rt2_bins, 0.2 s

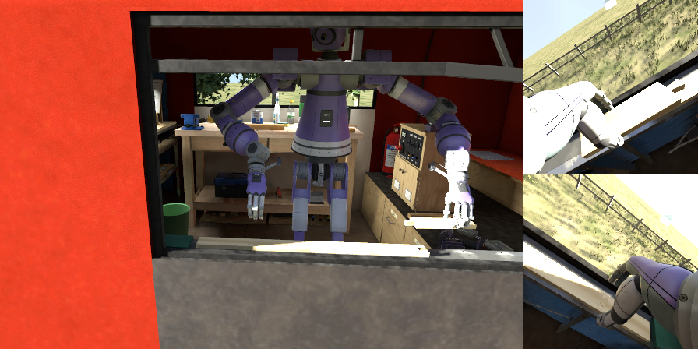R 413 -262 833, 0 0 -100, 100 1 0, 68, tips 15 5 124, 21 88 125, 4 89 125, -13 89 121. L 412 401 824, 0 -11 -99, -100 1 0, 50, tips 16 -13 124, 21 -78 125, 4 -78 125, -13 -77 122. Base. Camera 1523 -189 1293, -96 -6 -28, -6 100 1

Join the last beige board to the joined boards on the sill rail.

0 128 128 128 128 128 128 74 128 128 128 128 128 128 128 128 128 128 128 128 137 150 113 127 127 126 162 128 128 128 128 128 128 128 128 128 128 128 128 128 128 128
